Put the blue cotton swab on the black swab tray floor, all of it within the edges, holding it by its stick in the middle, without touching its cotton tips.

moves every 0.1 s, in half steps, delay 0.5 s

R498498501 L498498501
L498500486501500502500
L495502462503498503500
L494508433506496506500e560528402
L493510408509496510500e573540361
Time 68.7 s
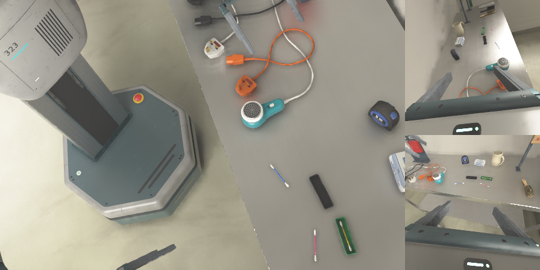C566 R444758271562564545544518412128e330753266 L499758412544564437412518456128e455759525

L492514392510494514484
L491514380513494515500
L490516376515492516473
L489518374518492518500e561494323
L489522374518492519481e558464347
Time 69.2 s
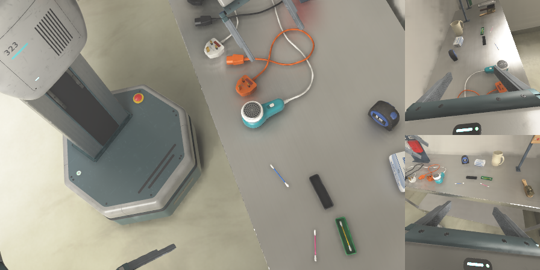C566 R444758271562564545544518412128e331753266 L499759405544566439412516455128e459760519

L491526375517492520500e552448367
L491532380517492520482e541446373
L491538381517492520500e532448378
L491544381517492520481e516462374
L492550383514492519500
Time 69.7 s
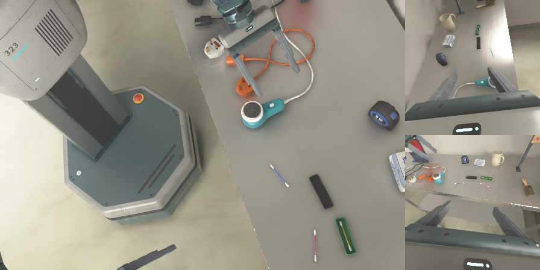C566 R444758270562564545544518412128e330753266 L498763380538577448413511452079e474766484

L492562392514492519497
L493572402511492515500
L495578420510494512500
L495578441505496509500
L498570465
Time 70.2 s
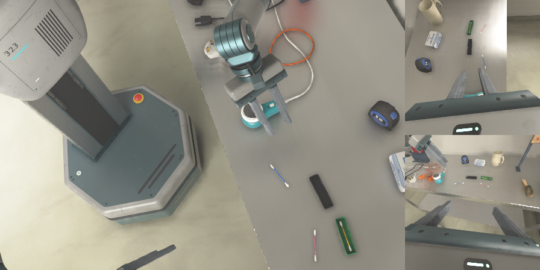C566 R444758270562564545544518412128e330753266 L497771354529588461415505448037e483755456

L499556484
L499536496
L498518501
L501506502500500500500
hold
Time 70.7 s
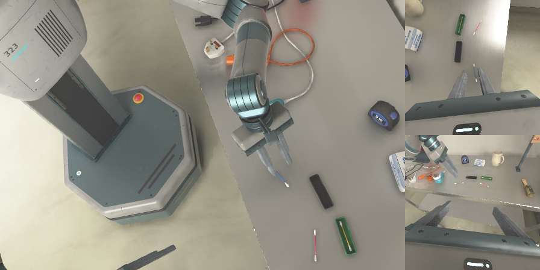C566 R444758270562564545544518412128e330753266 L496786336521593470417501444034e480756435

hold
L499498502
hold
hold
L499496504
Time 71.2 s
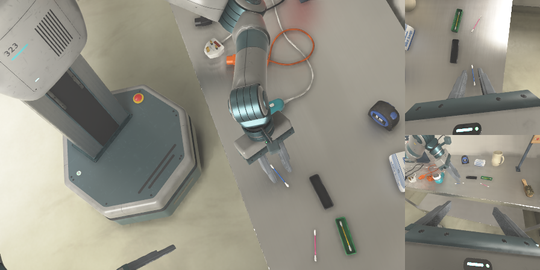C566 R444758270562564545544518412128e330753266 L496792334521593470417500444034e478760434

L497496505
hold
L499496504
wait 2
L501514502500500500495
L501532502500500500490
L501544502
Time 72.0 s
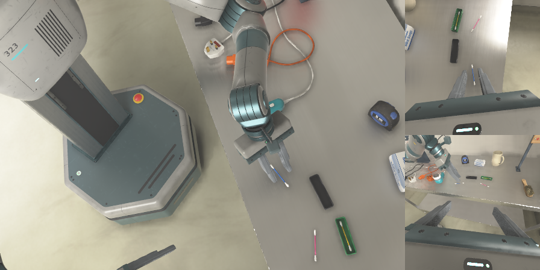C566 R444758270562564545544518412128e330753266 L496792335521593470417500444034e478759434

L499542502
L499534502
L499522502
L499512502
hold
hold
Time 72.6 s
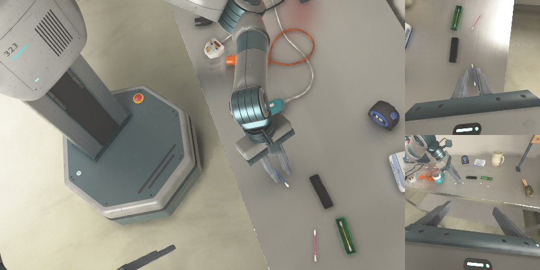C566 R444758270562564545544518412128e330753266 L496796335520593470417500444024e477761435

hold
L499500502500500500476
hold
L501500502
hold
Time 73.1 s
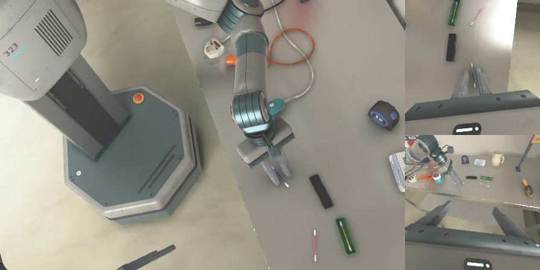C566 R444758270562564545544518412128e330753266 L496801335520593470417500444024e476763436

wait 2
L506478498498502499500
L515458495495504497500
L538436486486510494500
L556434479478518490500
L575442471473524485500
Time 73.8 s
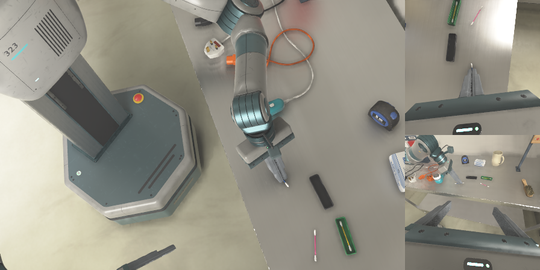C566 R444758270562564545544518412128e330753266 L496801335520593470417500444002e476763436

L586460466470526484500
L586480466471524486500
L578498468473520487500
L556512479483514491500
L534520490489508493500
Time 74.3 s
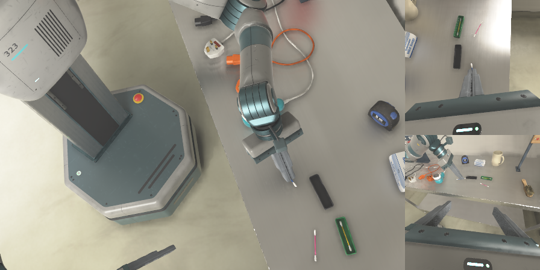C566 R444758270562564545544518412128e330753266 L502792332522590461414499450002e478760437

L515518495
hold
hold
hold
hold
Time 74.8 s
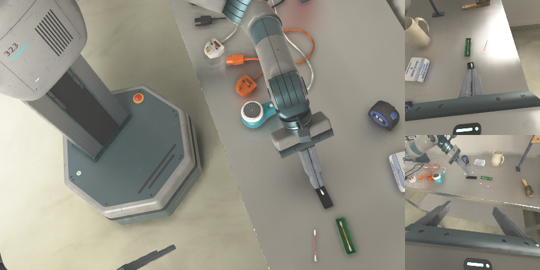C566 R444758270562564545544518412128e330753266 L518790325522580444407500463002e480759442

L501506496
L503516489
L503524489
L502524493
L501520498
L500514500
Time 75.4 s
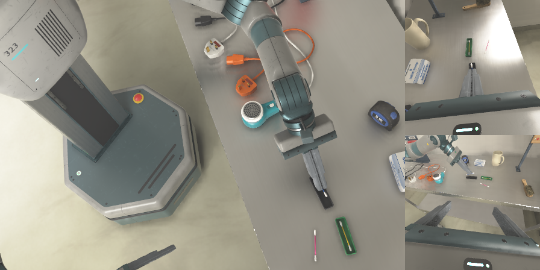C566 R444758270562564545544518412128e330753266 L519792325523579442407500464002e479760442

L499510502
L499504502
hold
hold
L499498502500500500513
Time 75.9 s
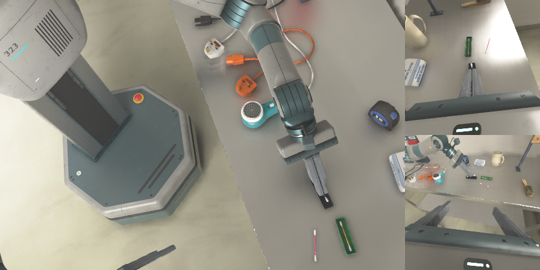C566 R444758270562564545544518412128e330753266 L520797323522579443407500464002e478761441

hold
hold
hold
L499494502
L496476507
L492452515501500502540
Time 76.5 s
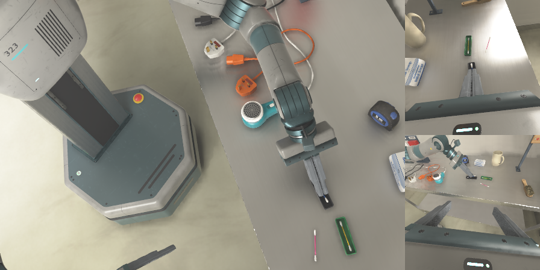C566 R444758270562564545544518412128e330753266 L520798323522579443407500464012e478762441

L485426526507500504540e516470497
L477410536512500507540
L472404544519500507540
L468408552521500506540
L469424549519500507540
L471442542
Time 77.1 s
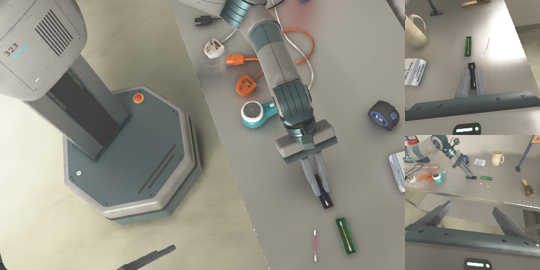C566 R444758270562564545544518412128e330753266 L520795323522579443407500464019e478761441

L481466529507500504500
hold
hold
hold
L499496502
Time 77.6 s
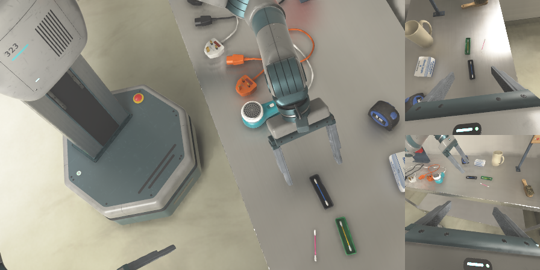C566 R444758270562564545544518412128e330753266 L514777332519585452407500464127e483751441

hold
hold
L499498502
hold
hold
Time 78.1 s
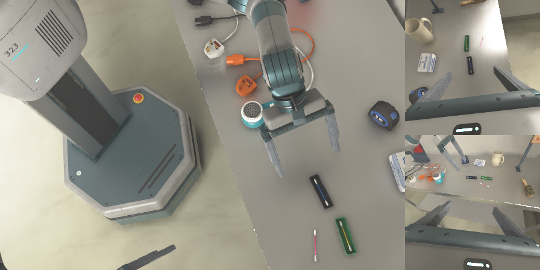C566 R444758270562564545544518412128e330753266 L512773335518587454407500464128e484749442

hold
hold
hold
hold
hold
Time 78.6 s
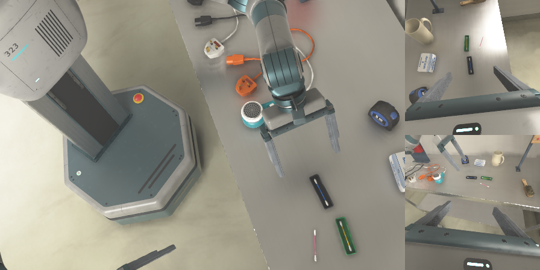C566 R444758270562564545544518412128e330753266 L512773335518587454407500464128e484748442

hold
hold
hold
hold
hold
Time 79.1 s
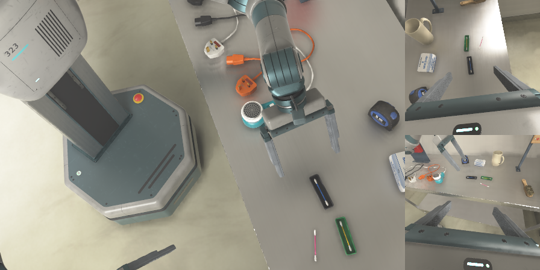C566 R444758270562564545544518412128e330753266 L512773335518587454407500464128e484748442

done
